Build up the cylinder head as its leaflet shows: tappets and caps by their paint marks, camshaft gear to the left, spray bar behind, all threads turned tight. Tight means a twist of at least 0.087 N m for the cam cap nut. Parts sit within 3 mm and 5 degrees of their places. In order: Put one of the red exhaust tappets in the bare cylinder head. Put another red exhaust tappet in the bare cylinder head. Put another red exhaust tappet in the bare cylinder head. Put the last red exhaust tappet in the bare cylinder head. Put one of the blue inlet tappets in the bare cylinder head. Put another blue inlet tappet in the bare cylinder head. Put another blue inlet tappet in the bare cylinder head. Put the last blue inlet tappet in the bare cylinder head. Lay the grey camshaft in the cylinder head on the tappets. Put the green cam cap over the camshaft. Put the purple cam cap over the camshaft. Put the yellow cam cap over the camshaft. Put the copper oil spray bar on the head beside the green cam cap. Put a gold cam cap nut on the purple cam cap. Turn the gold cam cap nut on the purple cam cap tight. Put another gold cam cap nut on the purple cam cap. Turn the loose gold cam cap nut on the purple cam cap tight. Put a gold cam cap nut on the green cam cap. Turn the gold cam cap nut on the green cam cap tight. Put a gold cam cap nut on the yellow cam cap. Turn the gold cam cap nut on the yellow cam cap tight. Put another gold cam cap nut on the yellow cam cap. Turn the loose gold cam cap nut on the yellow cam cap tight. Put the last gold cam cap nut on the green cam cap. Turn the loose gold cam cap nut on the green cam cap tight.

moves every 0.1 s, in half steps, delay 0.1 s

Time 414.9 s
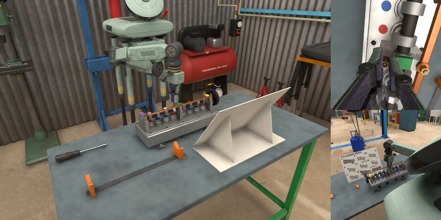C528 R510621507500600500553500415007e434576552

R498498500500586500500
R500498500500554502500
hold
hold
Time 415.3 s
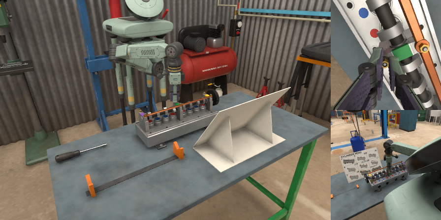C528 R510621507500600500504500400007e434573554

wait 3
R500496500
hold
hold
R500494500500500500508
hold
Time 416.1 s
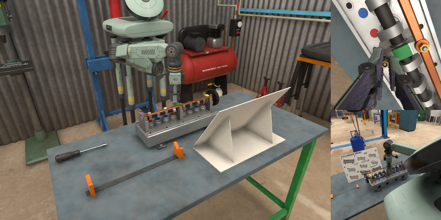C528 R510621507499600500504500400007e434572554

hold
R500502500
R500502500500490500500
R500498502500464500500
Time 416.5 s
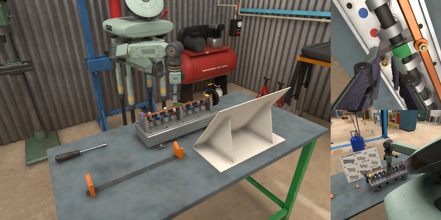C528 R510620507499600500504500400015e435572554

R500498502500432500500e493530487
R498498502500404500500
R500500500500388500500
R500500500500384500500
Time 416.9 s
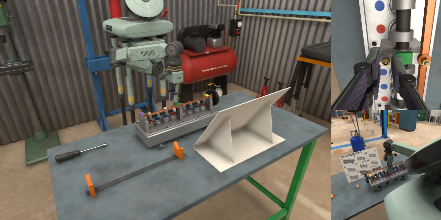C528 R510620507500600500555500416015e434577552

R500500500500382500500
R500500500500382500500
R500500500500382500500e501510496
R500500500500380502500
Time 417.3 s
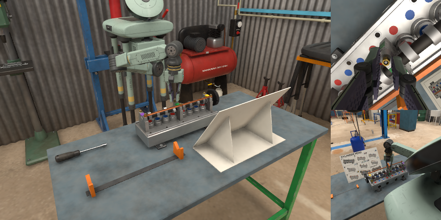C528 R510620507500600500599500486015e434584549

R500500500500380502500e500494502
R502502500500382500500
R500500500500382500500e498496502
R500500502502382500500e498498502
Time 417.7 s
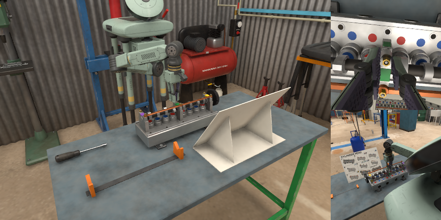C528 R510620507500600500575500566015e434584548

R500498500500380500500e500498500
R500500500500380500500e500498500
R500500500500380500500
R500500500500382500500e500496502
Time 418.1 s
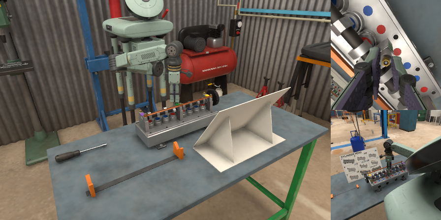C528 R510620507500600500499500600015e434584548

R500500500500382500500
R498500500500380502500e501492504
R500500500500382500500e502498500
R500500500500380500500e498496502
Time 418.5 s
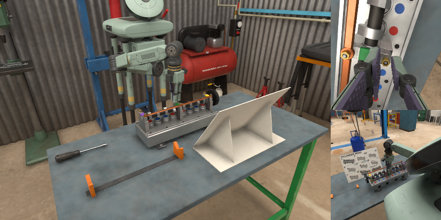C528 R510620507500600500424500564015e434585548

R500500500500382500500e500498500
R500500500500382500500e502504498
R500500500500388500500e500496502
R500500498500404500500
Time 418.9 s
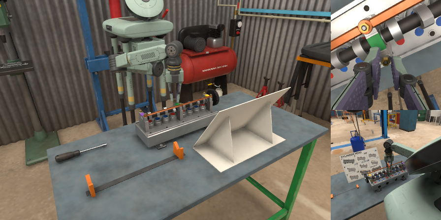C528 R510620507500600500401500485015e434584548

R498500498500432502500
R500500500500464500500
R500500500
hold
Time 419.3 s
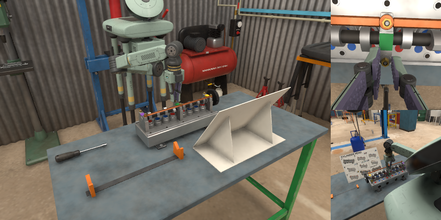C528 R510620507500600500415500447015e434586548

hold
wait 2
R500502500
hold
hold
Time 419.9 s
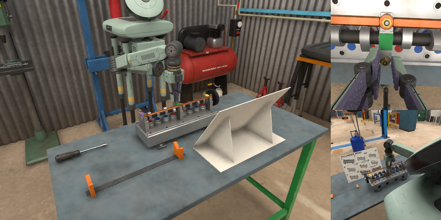C528 R510620507500600500415500447015e434586548

hold
R500500500500500500492
hold
hold
hold
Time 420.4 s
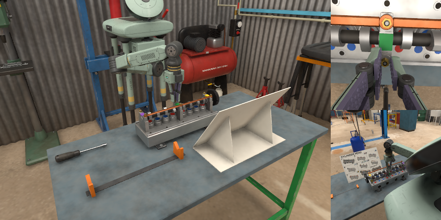C528 R510620507500600500415500447009e434586548

hold
R500500500500500500497
R500500500500510500500
R500502500500536500500e499484506
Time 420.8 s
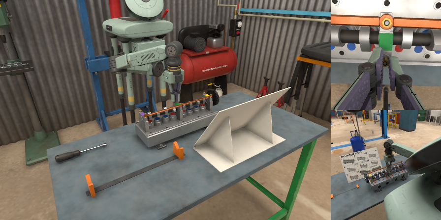C528 R510620507500600500415500447007e434586548

R500502500500568500500
R500504500500596500500
R500504500500612500500
R500504500500618500500
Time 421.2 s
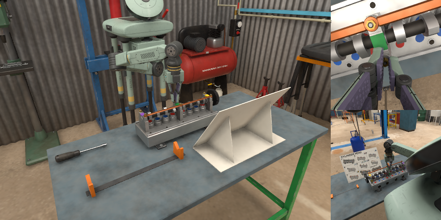C528 R509620507500600500401500488006e433582550

R500504500500618500500
R500504500500618500500e500484508
R500504500500618500500e501494504
R500504500500618500500e500502500
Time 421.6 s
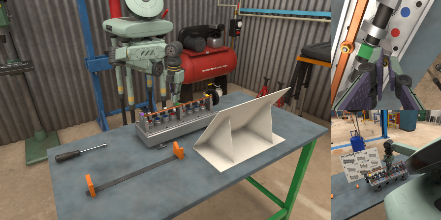C528 R510620507500600500426500567006e433576553

R500504500500620500500e500500500
R502504500500620500500e500502498
R502504500500618500500e500498500
R500504500500620500500e502502498
